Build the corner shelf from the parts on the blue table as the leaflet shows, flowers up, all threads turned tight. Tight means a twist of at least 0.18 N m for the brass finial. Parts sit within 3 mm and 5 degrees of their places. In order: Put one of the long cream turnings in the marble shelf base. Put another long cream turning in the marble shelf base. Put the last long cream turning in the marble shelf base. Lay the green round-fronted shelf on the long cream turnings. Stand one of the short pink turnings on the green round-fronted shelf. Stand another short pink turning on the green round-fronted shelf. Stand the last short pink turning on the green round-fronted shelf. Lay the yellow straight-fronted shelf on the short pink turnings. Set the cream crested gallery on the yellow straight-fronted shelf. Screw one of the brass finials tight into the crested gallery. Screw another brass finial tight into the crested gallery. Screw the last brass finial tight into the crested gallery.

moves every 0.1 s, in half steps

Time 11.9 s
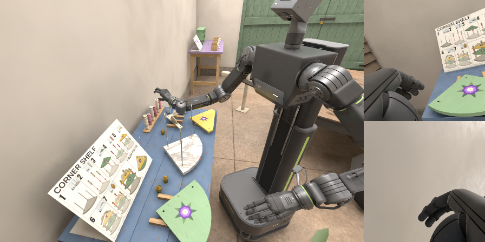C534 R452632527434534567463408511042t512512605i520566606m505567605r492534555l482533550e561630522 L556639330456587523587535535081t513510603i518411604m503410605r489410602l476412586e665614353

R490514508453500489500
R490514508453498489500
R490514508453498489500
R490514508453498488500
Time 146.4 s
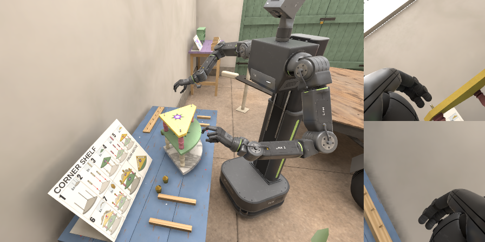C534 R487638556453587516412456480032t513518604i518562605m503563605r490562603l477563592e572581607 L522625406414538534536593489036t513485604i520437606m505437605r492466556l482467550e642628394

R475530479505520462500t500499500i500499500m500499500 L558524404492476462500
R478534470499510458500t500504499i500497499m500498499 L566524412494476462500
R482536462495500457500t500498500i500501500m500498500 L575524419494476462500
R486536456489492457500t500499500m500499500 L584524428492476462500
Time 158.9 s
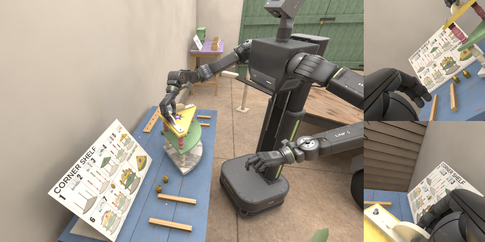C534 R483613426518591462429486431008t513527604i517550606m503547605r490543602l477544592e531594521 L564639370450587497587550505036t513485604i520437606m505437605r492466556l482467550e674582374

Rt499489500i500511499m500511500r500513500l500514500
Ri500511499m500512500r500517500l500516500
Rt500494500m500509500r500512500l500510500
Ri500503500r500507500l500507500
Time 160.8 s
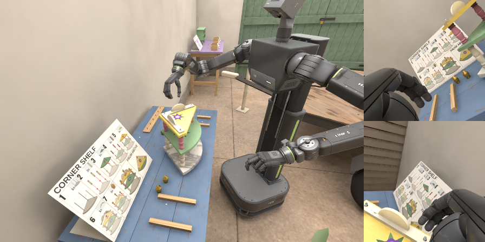C534 R488597454515589457418487444030t513518604i517561605m503560605r490561602l476562592e530595547 L564639370450587497587550505036t513485604i520437606m505437605r492466556l482467550e674582374

R527498642499520492500e532488638
R527502642499522492500
R525506644499522492500
R525512644497522492500
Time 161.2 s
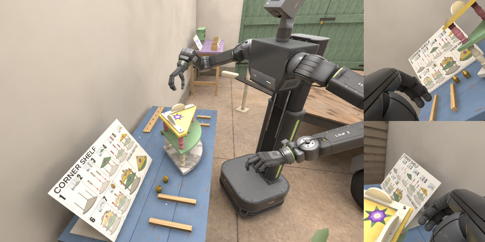C534 R492597478512588454411489455030t513518604i517561605m503560605r490561602l476562592e537593570 L564639370450587497587550505036t513485604i520437606m505437605r492466556l482467550e674582374

R527516642497520492500
R526522640499520492500
R526526640499520492500
R524532640499522492500
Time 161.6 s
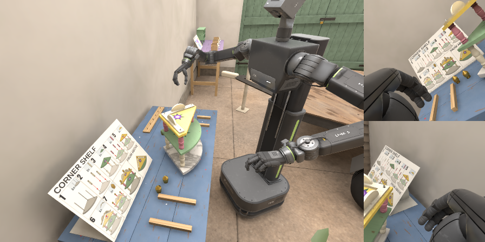C534 R496600501510587451406492467030t513518604i517561605m503560605r490561602l476562592e551588592 L564639370450587497587550505036t513485604i520437606m505437605r492466556l482467550e674582374

R525536638497522492500
R525540636500522494500
R526540633500520494500
R524540630500520494500e581324530
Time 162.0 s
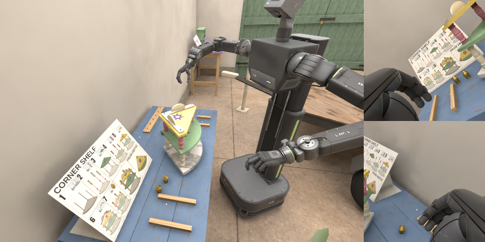C534 R500607524507586449402495480030t513518604i517561605m503560605r490561602l476562592e569565608 L564639370450587497587550505036t513485604i520437606m505437605r492466556l482467550e674582374

R525538625497520492500
R521536620498520494500
R517528603499518496500
R513520576499514498500
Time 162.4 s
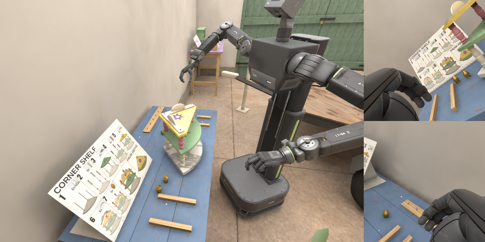C534 R503613544504584447400498491030t513518604i517561605m503560605r490561602l476562592e579544609 L564639370450587497587550505036t513485604i520437606m505437605r492466556l482467550e674582374

R508512544
R505506519
hold
hold
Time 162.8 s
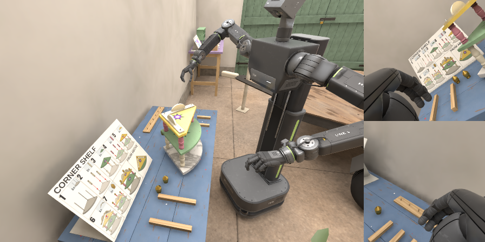C534 R504615550502584446400499494030t513518604i517561605m503560605r490561602l476562592e582543609 L564639370450587497587550505036t513485604i520437606m505437605r492466556l482467550e674582374

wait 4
R502500499
hold
hold
R502498499
hold
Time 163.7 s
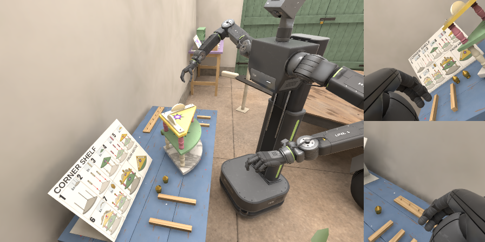C534 R504615549502584446400499494030t513518604i517561605m503560605r490561602l476562592e582543609 L564639370450587497587550505036t513485604i520437606m505437605r492466556l482467550e674582374

hold
hold
R502494499 L503492501
R502484499e500484500 L503482501e500484500
R503470501e498470501 L501470502e500470500
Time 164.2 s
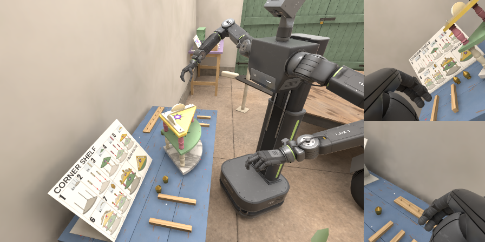C534 R504613549502584447400499494030t513518604i517561605m503560605r490561602l476562592e582542609 L564637370450587497587550505036t513485604i520437606m505437605r492466556l482467550e674581374

R503456501e498456501 L503458501e498458501
R503446501e500448500 L502446499e500446500
R503434501e504442499 L502434499e501436497
R503434501e504444500 L500432500e500434496
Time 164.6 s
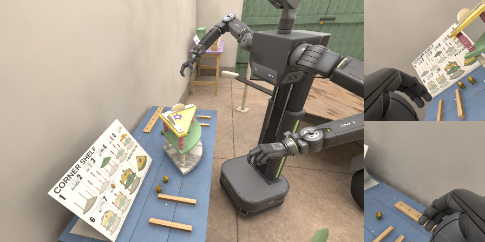C534 R504604549502584447400499494030t513518604i517561605m503560605r490561602l476562592e582533609 L564628370450587497587550505036t513485604i520437606m505437605r492466556l482467550e674572374

R502438499e502446499 L503440501e499440498
R502444499e500448500 L503444501e500444500
R500446500e498446501 L503446501e500446500
R501444502e498446501 L502444499e500446500
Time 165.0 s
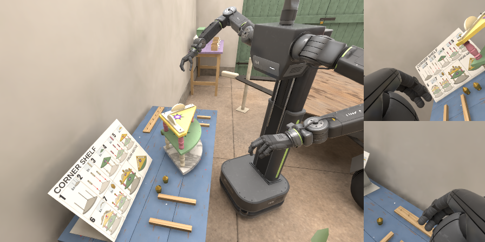C534 R504594549502584447400499494030t513518604i517561605m503560605r490561602l476562592e582524609 L564618370450587497587550505036t513485604i520437606m505437605r492466556l482467550e674562374

R503444501e498444501 L502444499e500446500
R503440501e500442500 L502440499e500442500
R502440499e500442500 L503442501e500442500
R502442499e499444498 L503442501e500444500
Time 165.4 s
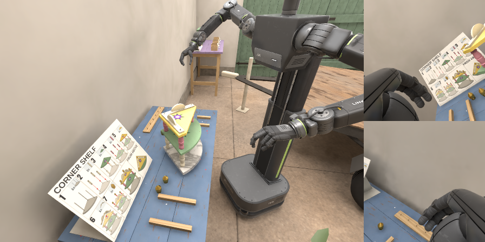C534 R504585549502584446400499494030t513518604i517561605m503560605r490561602l476562592e583514609 L564610370450587497587550505036t513485604i520437606m505437605r492466556l482467550e674552374

R503450501e497448499 L501448502e500450500
R503450501e500448500 L501448502e500450500
R503448501e500448500 L500448500e500448500
R503446501e500448500 L502446499e500446500
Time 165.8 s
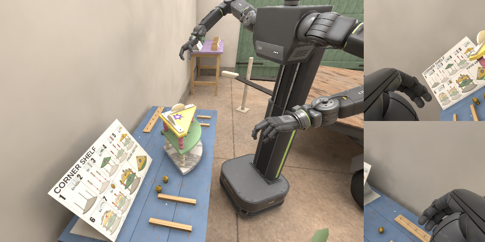C534 R504575549502584447400499494030t513518604i517561605m503560605r490561602l476562592e582505609 L564600370450587497587550505036t513485604i520437606m505437605r492466556l482467550e674544374

R503444501e500448500 L502446499e500446500
R502448499e498448501 L503448501e501448502
R502454499e494448500 L503454501e501454502
R502466499e493458498 L503466501e501466502
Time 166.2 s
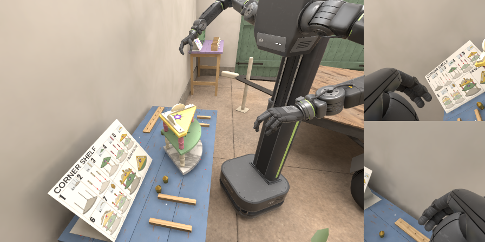C534 R504567549502584446400499494030t513518604i517561605m503560605r490561602l476562592e582496609 L564591370450587497587550505036t513485604i520437606m505437605r492466556l482467550e674535374

R501478502e496474500 L502478499e501480502
R501490502e498488501 Le500492500
hold
hold
hold
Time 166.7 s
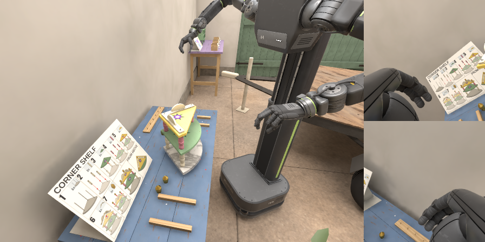C534 R504566549502584446400499494030t513518604i517561605m503560605r490561602l476562592e582493609 L564590370450587497587550505036t513485604i520437606m505437605r492466556l482467550e674532374

B503502497
B508507492
B516513484
B524519477
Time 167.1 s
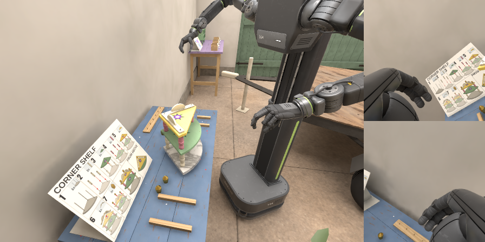C534 R504565550501584446400499497030t513518604i517561605m503560605r490561602l476562592e582493606 L560589369450587498587550503036t513485604i520437606m505437605r492466556l482467550e668532369

R496498489501500497500 B531524470
R494500489 B538528464
B543532459
B547536455
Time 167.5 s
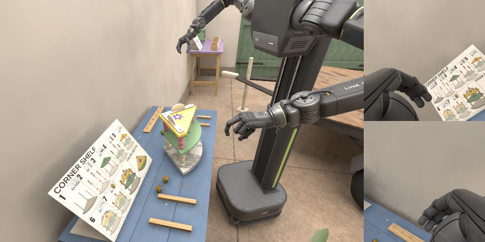C534 R498565546496584447400500507030t513518604i517561605m503560605r490561602l476562592e583493595 L534589360450587504586550494036t513485604i520437606m505437605r492466556l482467550e643532350

L498500501 B551538451
B554539449
B554540448
B554540449
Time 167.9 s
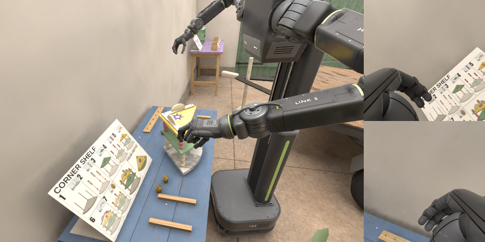C534 R491565543488584448403500523030t513518604i517561605m503560605r490561602l476562592e582493578 L498590354452587511585550481036t513485604i520437606m505437605r492466556l482467550e604532327

B553539450
B550537452
B546534456
B541531461
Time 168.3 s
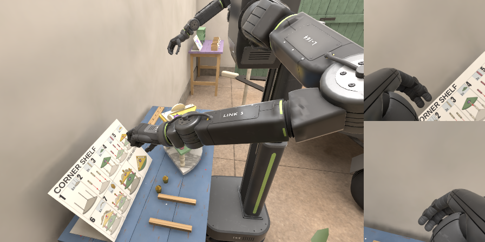C534 R482565541480585450407500537030t513518604i517561605m503560605r490561602l476562592e578493563 L462590353454587518581550468036t513485604i520437606m505437605r492466556l482467550e563532311

B535527466
B529522472
B522517479
B514511486
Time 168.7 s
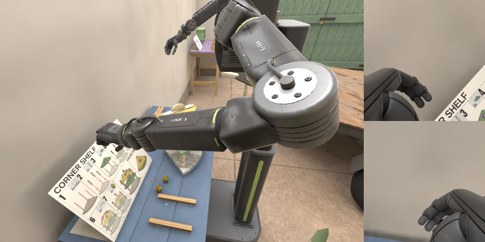C534 R478565541476585452410500544030t513518604i517561605m503560605r490561602l476562592e575493554 L442590355456587522578550462036t513485604i520437606m505437605r492466556l482467550e538532304

B506505493
hold
hold
hold
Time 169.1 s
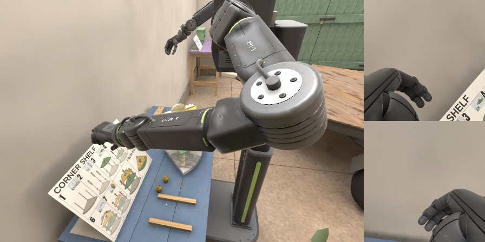C534 R478565541475584453411500546030t513518604i517561605m503560605r490561602l476562592e575493553 L439589356456587523577550460036t513485604i520437606m505437605r492466556l482467550e535532304

hold
hold
hold
hold
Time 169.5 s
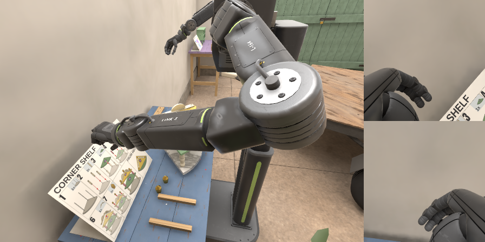C534 R477565541476584452411500546030t513518604i517561605m503560605r490561602l476562592e575493553 L438590356456587523577550460036t513485604i520437606m505437605r492466556l482467550e534532304

hold
L505514509495502498500t500501500i499498499m500498500
L507536519488504496500t500502500m500497500
L509566535478508493500i500498500
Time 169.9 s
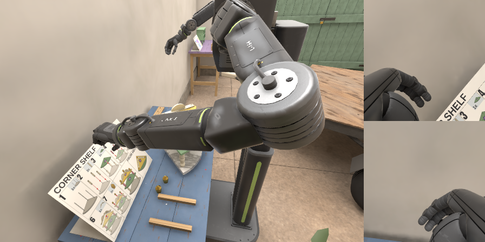C534 R478565541475584452411500546030t513518604i517561605m503560605r490561602l476562592e575493553 L439592357457588521577548458038t513486604i520436605m505435605r492466556l482467550e533533304

L512590549471512491500
L516600556466516489500
L520600554464522488500
L524592549463526486500
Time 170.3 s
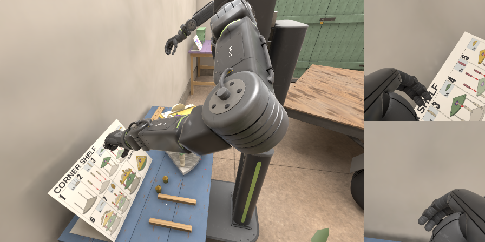C534 R478565541475585453411500546030t513518604i517561605m503560605r490561602l476562592e575493553 L441608366463593508576535445040t513487604i520435606m505434605r492466556l482467550e521536306

L526584548465532485500
L529576545467534485500
L529570545468536484500
L530564540470538483500
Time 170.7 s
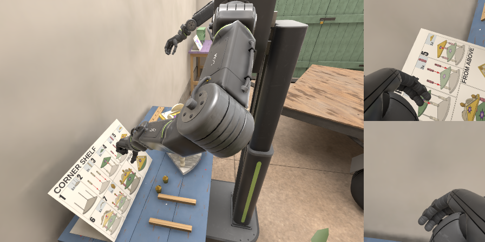C534 R478565541475585453411500546030t513518604i517561605m503560605r490561602l476562592e575493553 L445621372470595496567518428040t513487604i520435606m505434605r492466556l482467550e511542310

L529558538473538484500
L530554536473540484500
L529552532475540486500
L527548528475542486500
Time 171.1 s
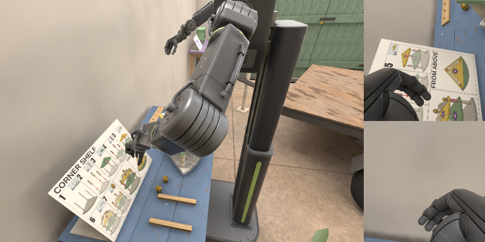C534 R478565541475584452411500546030t513518604i517561605m503560605r490561602l476562592e575493553 L450632379477596485548497412040t513487604i520435606m505434605r492466556l482467550e503546315

L526544524478542487500
L527542520478542487500
L527540520481542488500
L525536516483544487500
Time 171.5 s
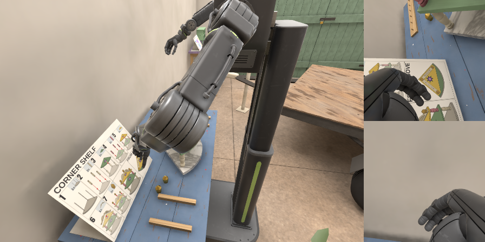C534 R478565541475584452411500546030t513518604i517561605m503560605r490561602l476562592e575493553 L454639383480595478527484405040t513487604i520435606m505434605r492466556l482467550e496548320

L525534514483544487500
L524532513484544487500
L525532510487546488500
L522530509487546488500
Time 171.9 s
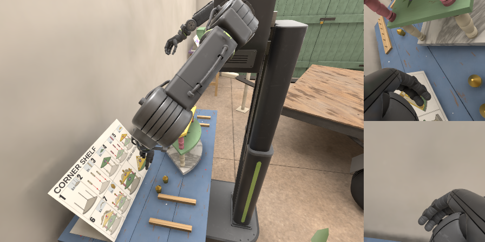C534 R478565541475584452411500546030t513518604i517561605m503560605r490561602l476562592e575493553 L458646385480595474497473404040t513487604i520435606m505434605r492466556l482467550e489548325

L522530507489546487500
L522528507489546487500
L521526505491546486500
L520526501493546486500
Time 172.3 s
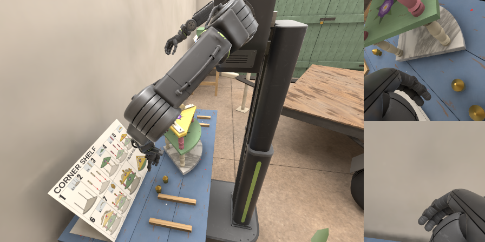C534 R478565541475584452411500546030t513518604i517561605m503560605r490561602l476562592e575493553 L462651386480594473469468411040t513487604i520435606m505434605r492466556l482467550e483550331

L517524500494546485500
L517524500497546486500
L517522500499546485500
L517522500501546485500
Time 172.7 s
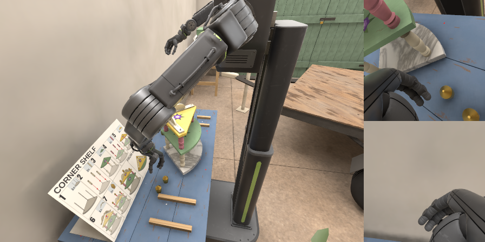C534 R478565541475584452411500546030t513518604i517561605m503560605r490561602l476562592e575493553 L465656387481595476443469423040t513487604i520435606m505434605r492466556l482467550e481552337

L516522498503546484500
L517522500506546483500
L517522500508544482500
L519522499512544481500
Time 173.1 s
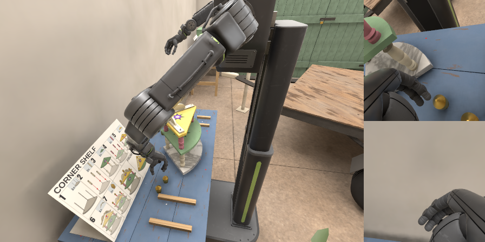C534 R478565541475584452411500546030t513518604i517561605m503560605r490561602l476562592e575493553 L467660387485597483422478441040t513487604i520435606m505434605r492466556l482467550e480556342

L519522499515542482500
L517520500516542481500
L517520500516540481500
L513516501513534484500
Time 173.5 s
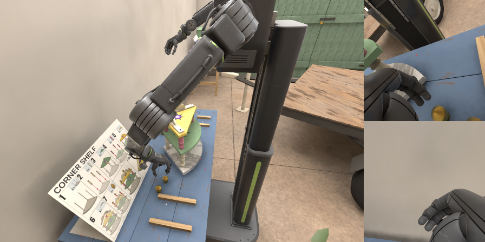C534 R478565541475584452411500546030t513518604i517561605m503560605r490561602l476562592e575493553 L470663387494600495408492461040t513487604i520435606m505434605r492466556l482467550e480561348

L513514500510528488500
hold
L504504500503508497500
hold
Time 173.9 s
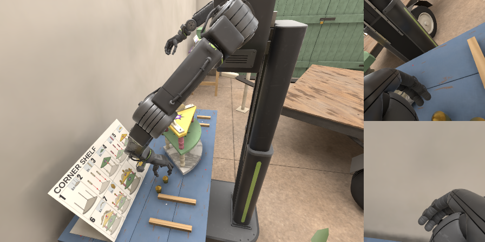C534 R478565541475584452411500546030t513518604i517561605m503560605r490561602l476562592e575493553 L472665388499600500404499472040t513487604i520435606m505434605r492466556l482467550e481564351

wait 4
L501500497
hold
hold
hold
L501512497
L500526496
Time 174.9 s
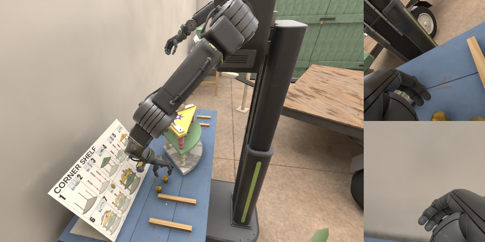C534 R478565541475584452411500546030t513518604i517561605m503560605r490561602l476562592e575493553 L472666388499600500404499473040t513487604i520435606m505434605r492466556l482467550e481565352

L501540497
L500548496
L501546497500500500500
L501540497
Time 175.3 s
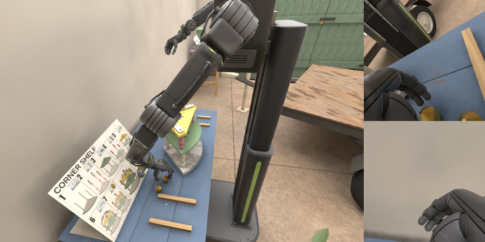C534 R478565541475584452411500546030t513518604i517561605m503560605r490561602l476562592e575493553 L472673387500600500404500473040t513487604i520435606m505434605r492466556l482467550e483570359

hold
L502512499500500500500
hold
Lt500497500i500503500m500502500
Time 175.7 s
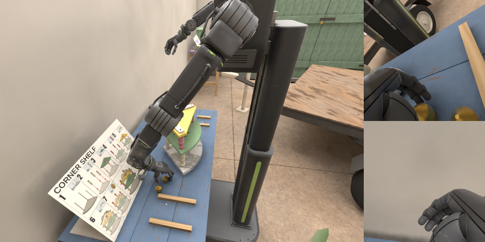C534 R478565541475584452411500546030t513518604i517561605m503560605r490561602l476562592e575493553 L472677388500600500404500473040t513487604i520435606m505434605r492466556l482467550e485573364

Lt500495500i500506500m500505500
Lt500495500
Lt500495500i500506500m500505500
Lt500496500i500506500m500505500
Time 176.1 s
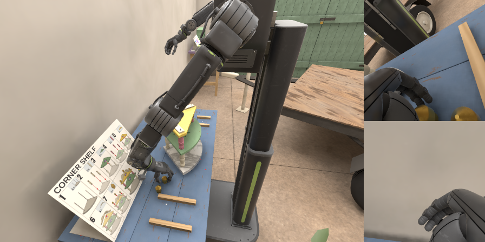C534 R478565541475584452411500546030t513518604i517561605m503560605r490561602l476562592e575493553 L472677388500600500404500473031t513483604i520440606m505438605r492466556l482467550e485573364

Lt500496500i500506500m500505500
Lt500496500i500506500m500505500
Lt500496500i500506500m500505500
Lt500496500i500506500m500505500
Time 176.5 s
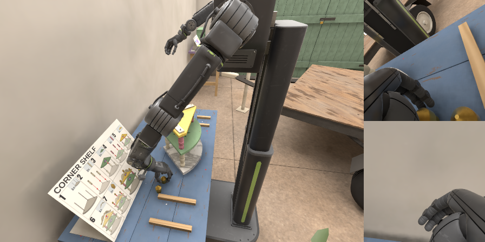C534 R478565541475584452411500546030t513518604i517561605m503560605r490561602l476562592e575493553 L472677387500600500404500473020t513478605i520448606m505443605r492466556l482467550e485573364

Lt500501500i500506500m499500500
Li500506500m500499500
Li500507500
Lt500495499i499502499m500504499
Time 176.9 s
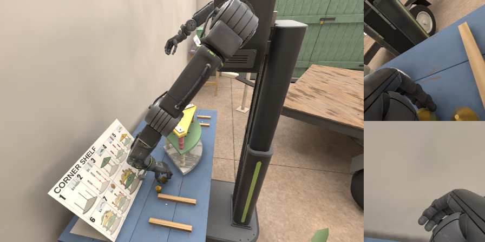C534 R478565541475584452411500546030t513518604i517561605m503560605r490561602l476562592e575493553 L472677387500600500404500473017t513479605i521455606m505443606r492466556l482467550e485573364

Lt500490498i499503498m500506498r500500498l500500499
Lt500489498m500506498l501500498
Lt500491498i499502499r500500497
Lm500506498l501500498
